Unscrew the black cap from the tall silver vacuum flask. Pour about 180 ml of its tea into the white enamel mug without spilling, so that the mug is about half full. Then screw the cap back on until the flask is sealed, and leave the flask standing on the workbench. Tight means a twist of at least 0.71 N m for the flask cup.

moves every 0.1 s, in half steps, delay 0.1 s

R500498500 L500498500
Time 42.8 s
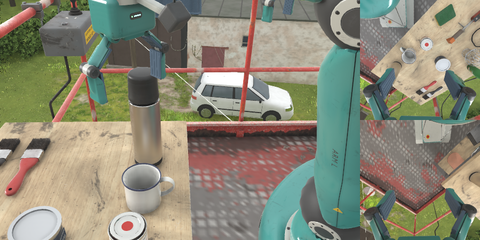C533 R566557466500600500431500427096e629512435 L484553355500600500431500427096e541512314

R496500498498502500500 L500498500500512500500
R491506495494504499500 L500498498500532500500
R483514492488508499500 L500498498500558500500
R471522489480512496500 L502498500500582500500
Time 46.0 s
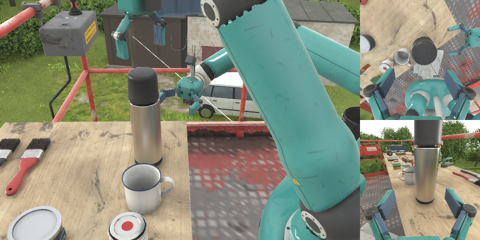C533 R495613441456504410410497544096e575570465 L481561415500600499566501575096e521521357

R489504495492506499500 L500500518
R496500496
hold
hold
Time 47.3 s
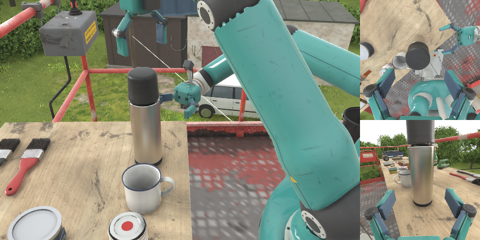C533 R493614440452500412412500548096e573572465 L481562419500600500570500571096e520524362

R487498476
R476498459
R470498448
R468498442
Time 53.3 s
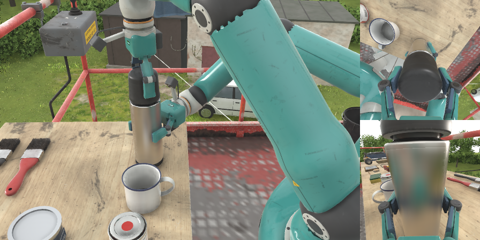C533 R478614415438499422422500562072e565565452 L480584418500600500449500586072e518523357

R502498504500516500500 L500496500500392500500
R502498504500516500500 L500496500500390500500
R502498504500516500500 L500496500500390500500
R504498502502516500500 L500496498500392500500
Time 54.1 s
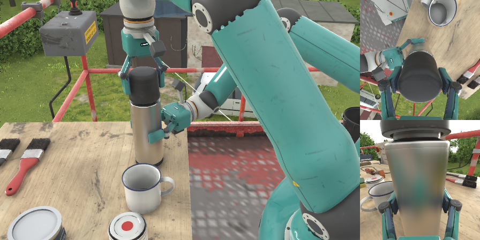C533 R477614415422499437437500578072e567558451 L480584418500600500416500446072e518523357

R504498504502516500500 L498496500502392500500
R504498504502516500500 L498496500500392502500
R502498504500516500500 L498496500500392502500
R502498504502516500500 L498496500500390502500
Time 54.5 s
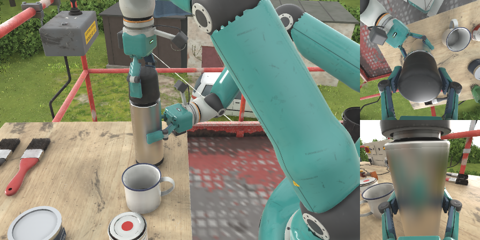C533 R477614416416500446446500584072e568556449 L480584418501600500479500402072e518523357

R504498504502516500500 L498496500502390502500
R504498504502516500500 L498496500502392502500
R504498504500516500500 L498496500500392502500
R504498504500516500500 L498496500500392502500
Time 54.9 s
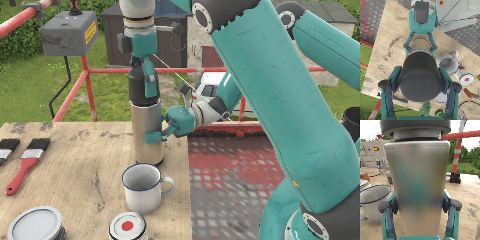C533 R477614416411500455455500589072e567554447 L480584418501600500556499417072e518523357

R504498504502516500500 L498496500502392502500
R504498504502516500500 L498496500502392502500
R504498504500516500500 L498496500500392502500
R502498504500514500500 L498496500500398502500
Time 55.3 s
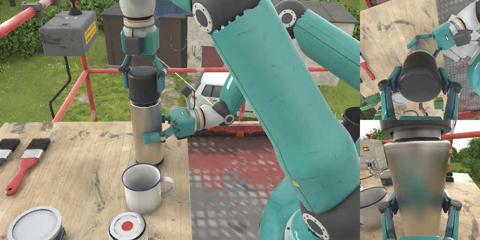C533 R477614416406499465465500594072e567552445 L480583418501600500598499482072e518523357

R504498504500510498500 L498494500502436502500
L498490500502476502500
L498488500
L500488500
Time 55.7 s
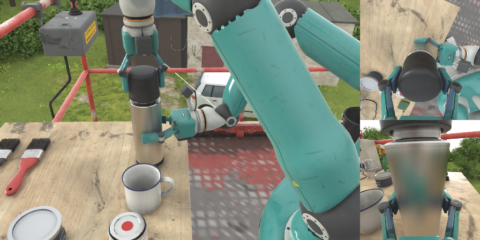C533 R477614417404500471471500596072e566551443 L480583418500600500595500531072e518523357

hold
L500494498
hold
hold
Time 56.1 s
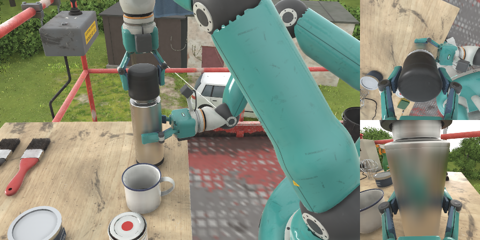C533 R477614417404500471471500596072e566551443 L480582418500600500595500531072e519523357

L500490498
L500480498
L500468500
L500460500
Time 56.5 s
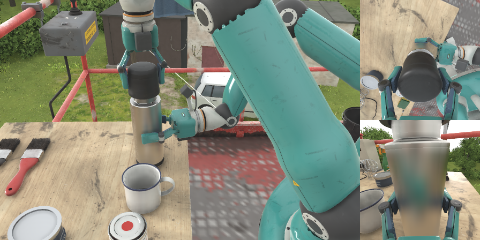C533 R477614417404500471471500596072e566551443 L480580418500600500595500531072e519523357

L500450496
L503444492500502500500
L506446485500504500500
L507452477498506500500
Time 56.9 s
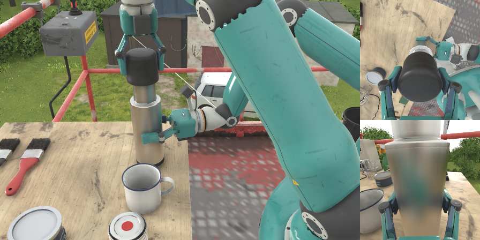C533 R477614417404500471471500596072e566551443 L480571417500600501595500531072e520522357

R500492500 L507462473498508500500
R504486498500500498500 L507470473500508500500
R515478490498496496500 L508480479500506500500
R530472481495492493500 L508484485500504500500
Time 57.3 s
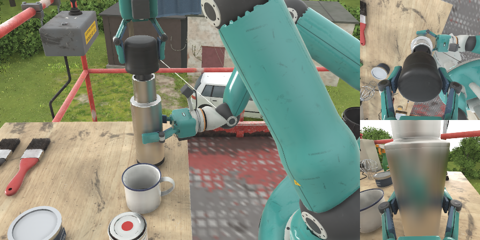C533 R477614417404501471471501596072e567551443 L481563412500600500597500526072e521520354

R548474469489488489500
R561480462486484484500 L502494496
R565484457484482480500
R567488455484480478500
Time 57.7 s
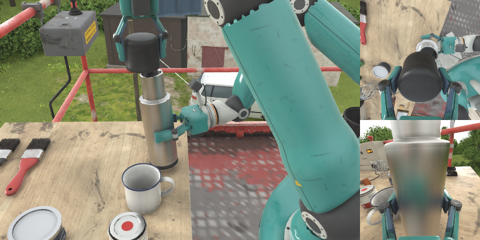C533 R487611411407507463464511593072e572543443 L481561410500600500597500524072e522519353

R566492453486478478500
R563494457486480478500
R557496458487480476500
R553498460487480476500
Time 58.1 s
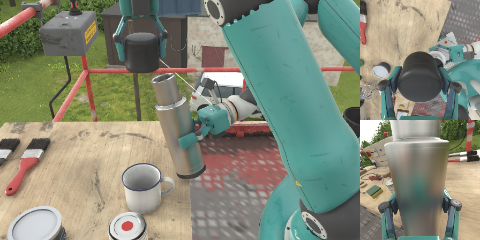C533 R500610401416517449454528585072e579536443 L481561410500600500597500524072e522519353

R549500461489480477500
R544500465489480477500
R538504468491478475500
R532506469493478475500
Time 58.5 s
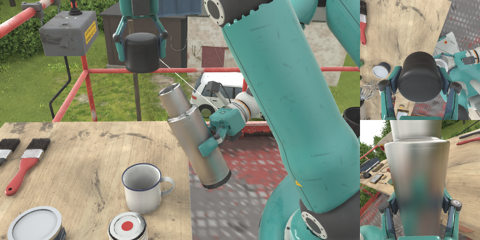C533 R511611393428525435449544574072e583532442 L481561410500600500597500524072e522519353

R525508471493480473500
R521510472493480473500
R515510475495480473500
R510512479495482473500
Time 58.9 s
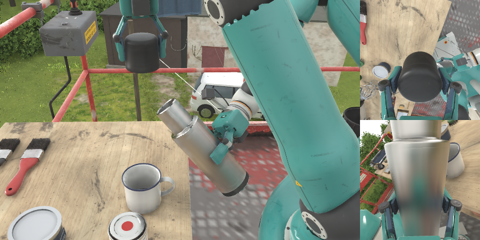C533 R516614387445534423448558563072e582532441 L481561410500600500597500524072e522519353

R508514479497482473500
R506516479497482473500
R502514482499482476500
R502512486498484478500
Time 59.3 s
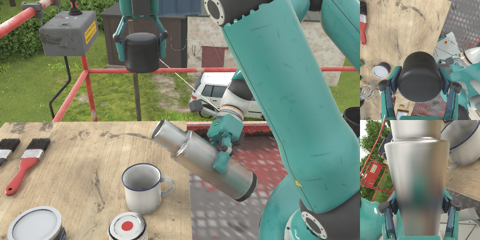C533 R518618382465541416453570554072e578534439 L481561410500600500597500524072e522519353

R501508490500490484500
R501502494501494490500
R502498496501496494500
hold
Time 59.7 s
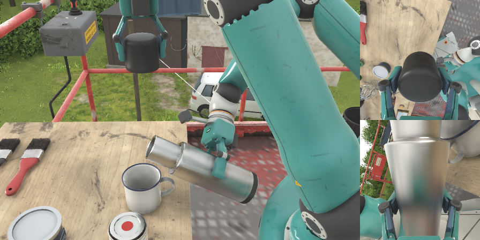C533 R517621380478544413458576549072e573538438 L481561410500600500597500524072e522519353

hold
hold
hold
hold
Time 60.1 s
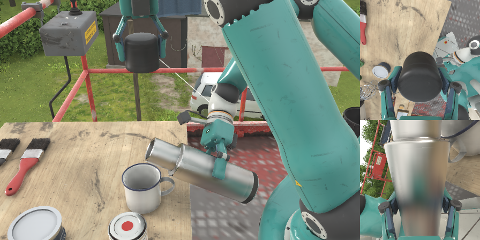C533 R518621380479544413458576549072e573538438 L481561410500600500597500524072e522519353

L504494498
hold
hold
L502496498
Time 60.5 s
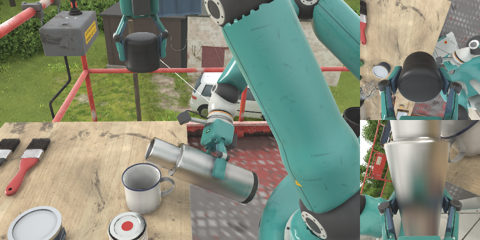C533 R518621380479544413458576549072e573538438 L482561410500600500597500524072e522519353

hold
R502494500500500498500
R504490500501500492500
R506484499502500486500
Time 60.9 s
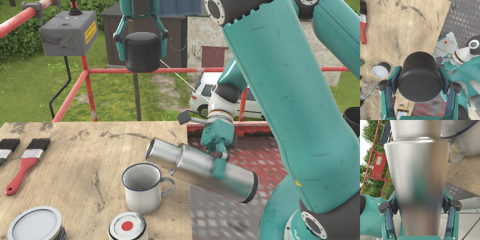C533 R518621380479544413458577549072e573538438 L482561410500600500597500524072e522519353

R508480499500500482500
R508478499500500478500
R508478501501500476500
R506480501502500478500
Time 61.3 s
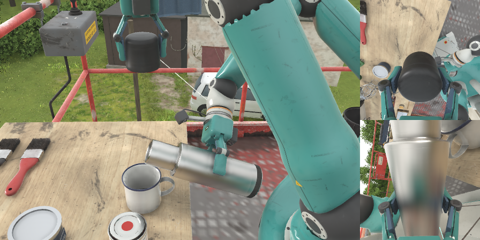C533 R519619379485547413469581549072e574536437 L482561410500600500597500524072e522519353

R504484498502500484500
R502486498501500490500
R502488500501500492500
R502488500499500494500
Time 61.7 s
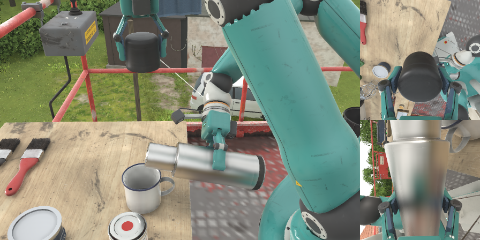C533 R520616379491549413480584550072e574535435 L482561410500600500597500524072e522519353

R502490500498500496500
R502492500500500496500
hold
R502492500500500498500
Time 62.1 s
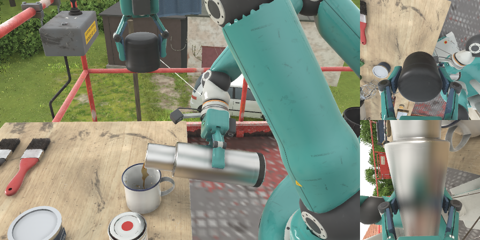C533 R520615379493549413483585549072e574535435 L482561410500600500597500524072e522519353

hold
R502492500500500498500
R502492500500500498500
R500492500500500498500
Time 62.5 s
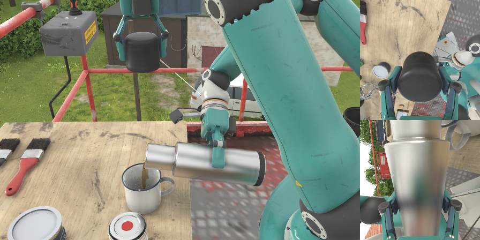C533 R520615380494549413484585550072e574535435 L482561410500600500597500524072e522519353

R500494500500500498500
R502494498500500498500
R502494498500500498500
R502492500
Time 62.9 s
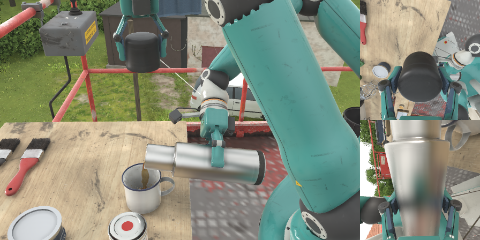C533 R520615379495549413486586550072e574535435 L482561410500600500597500524072e522519353

hold
R502494500500500498500
R502494500
R502492500500500498500
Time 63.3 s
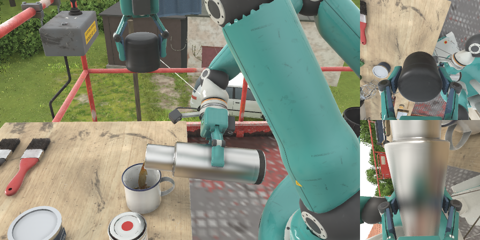C533 R520614380495549413487586549072e574535435 L482561410500600500597500524072e522519353

hold
hold
R500494500500500498500
hold
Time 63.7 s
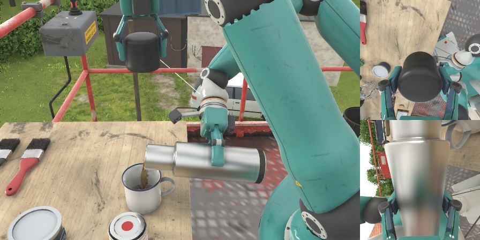C533 R520614380496549413487586549072e574535435 L482561410500600500597500524072e522519353

R502494498
hold
hold
R502494500500500498500
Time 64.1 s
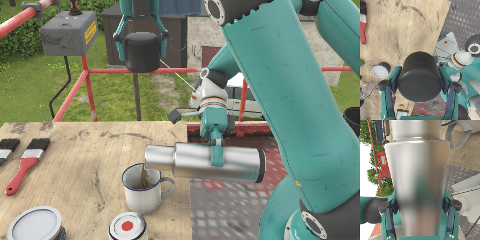C533 R520614379496549413488586549072e574535435 L482561410500600500597500524072e522519353

hold
hold
hold
hold
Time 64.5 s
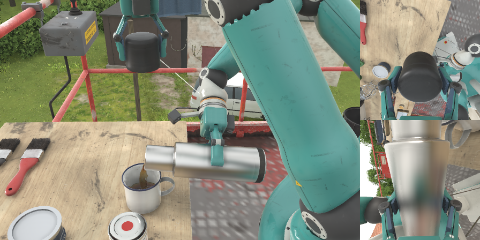C533 R520614379497549413489586549072e574535435 L482561410500600500597500524072e522519353

hold
hold
R500492500
R500492500500500498500
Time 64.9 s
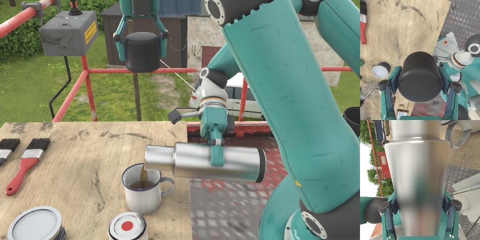C533 R520614379497549413489586549072e574535435 L482561410500600500597500524072e522519353

hold
hold
hold
R502494500500500498500
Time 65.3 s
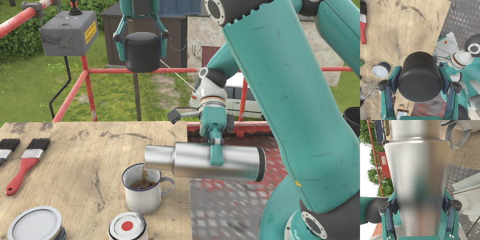C533 R520613380497549413490586549072e574535434 L482561410500600500597500524072e522519353

hold
hold
R502494500
hold
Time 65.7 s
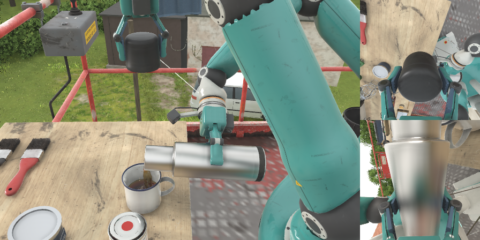C533 R520613380498549413491586549072e574535434 L482561410500600500597500524072e522519353

R502494500500500498500
hold
R502498498502500504500
R502504498501500512500
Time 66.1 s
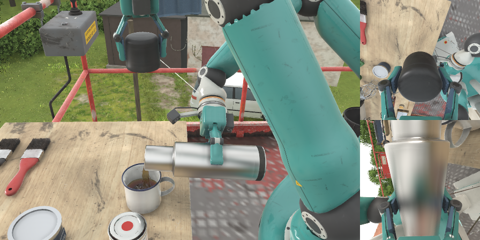C533 R520613380498549413492587549072e574536434 L482561410500600500597500524072e522519353

R502510500500500522500
R500514502499500528500
R498516502499500530500
R496516500499500530500
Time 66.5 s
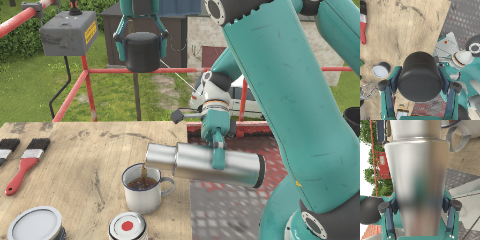C533 R520616380491549413479584549072e574535435 L482561410500600500597500524072e522519353

R494514499499502530500
R494508501501504528500
R497496508501508528500
R499486512501512526500
